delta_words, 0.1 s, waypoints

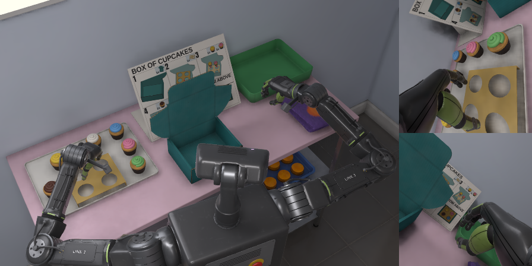R 241 1215 1282, -27 91 33, -57 -42 71, 22, tips 15 28 125, 24 65 125, 6 65 126, -10 40 66, -21 39 59. L -396 1339 1068, -26 96 9, -31 0 -95, 80, tips 15 1 125, 24 -94 126, 6 -94 125, -10 -40 67, -22 -39 60. Base. Camera 1422, -1 74 68, 100 1 0

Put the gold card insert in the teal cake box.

R right 0 tipaway 0 open 1t500500500i500500500r500500500l500500500 L left 1 down 54 near 2 tipaway 0 close 1t500500500i500500500m500500500r500500500l500500500 B501500500
